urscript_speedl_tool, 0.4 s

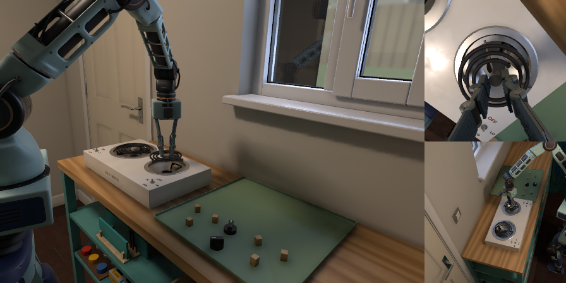R -150 337 958, 0 100 -1, 96 0 28, 21. Base. Camera 470, 1 30 96, 100 -4 0

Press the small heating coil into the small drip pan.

speedl(in_tool([0.002, 0.005, 0.037, 0.00, 0.00, 0.00]), a=5)
rq_move(255)
set_base([0.000, 0.000, 0.000])
